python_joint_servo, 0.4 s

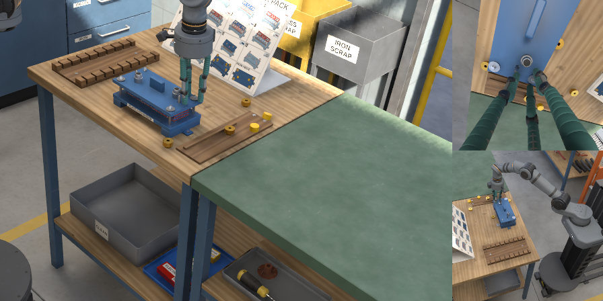R joints 38 9 56 61 -18 72 -43, 527 -449 956, 5 0 -100, 42 91 2, 36. Torso joints 818. Base. Camera -559 -1476 1812, 64 52 -57, 68 -73 10
arm.servo_j([0.659, 0.162, 0.982, 1.062, -0.309, 1.253, -0.749])
arm.gripper.move(0.036)
torso.move(0.818)
base.move(0.000, 0.000, 0.000)

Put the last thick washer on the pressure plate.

arm.servo_j([0.665, 0.150, 0.930, 1.012, -0.363, 1.387, -0.723])
